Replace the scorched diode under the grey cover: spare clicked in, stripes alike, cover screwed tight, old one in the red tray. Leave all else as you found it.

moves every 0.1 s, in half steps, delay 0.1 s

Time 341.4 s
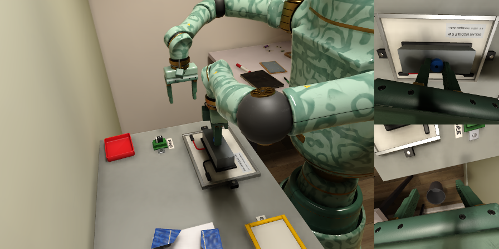C535 R487619460500600500403500476077e525548520 L513629409500600500524500403025e526558341

L502504500500398500500
L500506500500438500500
hold
hold
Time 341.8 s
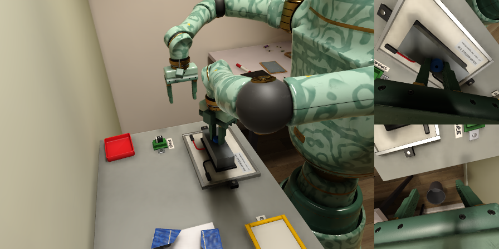C535 R488619460500600500403500476077e525548520 L513628409500600500567500426025e525555342

hold
L500500500500500500500
hold
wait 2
L500500500500500500500
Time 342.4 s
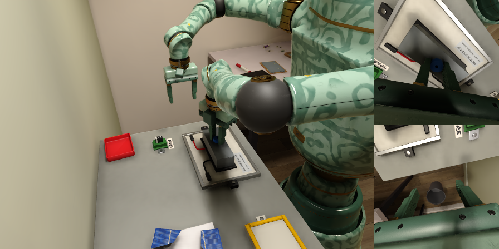C535 R487619460500600500403500476077e525548520 L513628409500600500568500427025e525555342

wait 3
L500502500500532500511
L502504500500566500500
L502504500500592500500
L502500500500610500500
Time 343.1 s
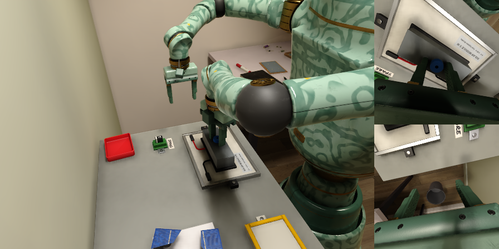C535 R487619460500600500403500476077e525548520 L513629409500600500541500409036e526558341

L502498500500618500500
L500498500500618500500e505534495
L500498500500618500500
L502500500500618500500
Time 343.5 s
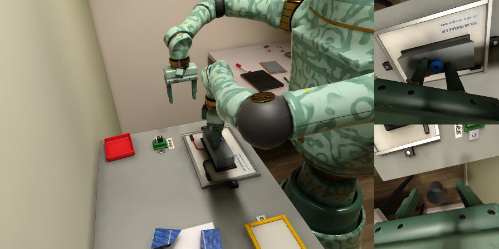C535 R487619460500600500403500476077e525548520 L513629409500600500456500410036e527564340

L502498500500620500500
L502498500500620502500
L500498500500618502500e508532499
L500500500500620500500
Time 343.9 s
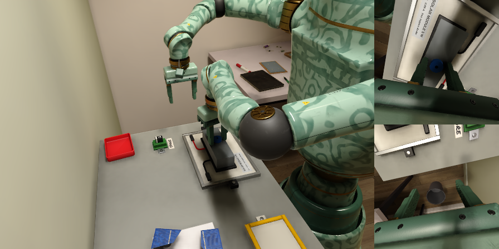C535 R487619460500600500403500476077e525548520 L513629409500600499402500479036e528571340

L500500500500618500500
L502498500500620500500
L502498500500618502500
L502500500500618502500e512530501
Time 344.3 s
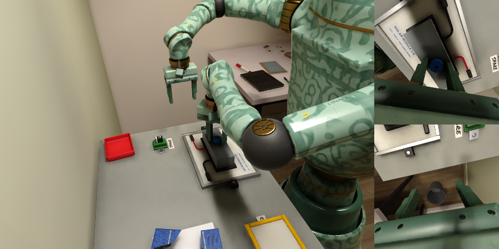C535 R487619460500600500403500476077e525548520 L513629409500600499422501563036e530576340

L500498498500620500500
L500498500500618500500
L500498500500618502500e511530505
L502498500500618502500
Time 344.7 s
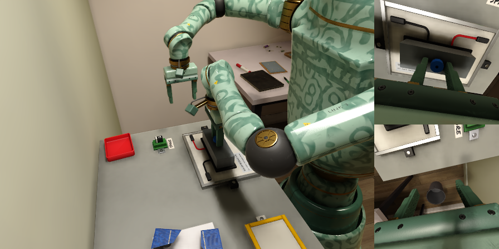C535 R487619460500600500403500476077e525548520 L513629409500600499500501600036e532582341

L502498500500620500500
L500498500500618500500
L500500500500618502500e515532508
L500498500500618502500
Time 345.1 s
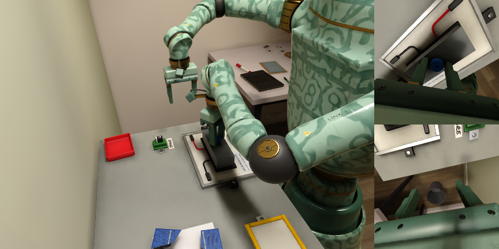C535 R487619460500600500403500476077e525548520 L513629409500600499585500553036e535588343

L502498500500614500500
L500498498500596500480
L502500498500532500500e508512503
L502500500500464500500
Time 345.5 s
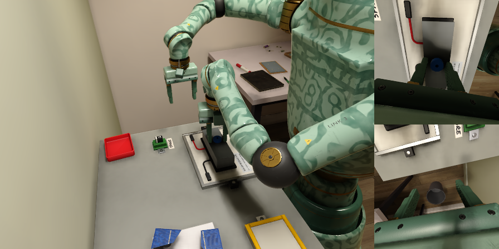C535 R487619460500600500403500476077e525548520 L513629409500600500600500493025e537592344

L500500500500414500500
L500500500500390500500e487476490
L500500500500382500500
L500500500500380500500
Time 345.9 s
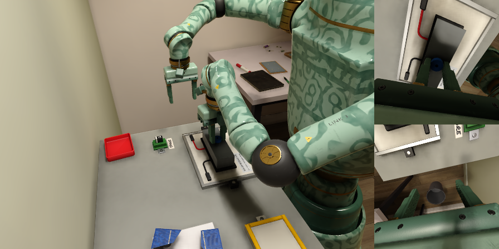C535 R487619460500600500403500476077e525548520 L513628409500600500583500555025e534587342

L500500500500380498500e487474492
L500500500500382498500
L500500500500380498500
L500500500500380498500e491476495
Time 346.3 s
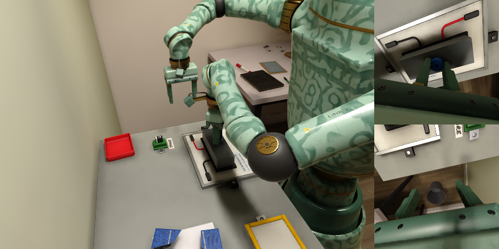C535 R487619460500600500403500476077e525548520 L513628409500600499497501600025e531580341

L500500500500382498500
L500500498502380498500
L500500498502380498500
L500500498500380500500e494476497
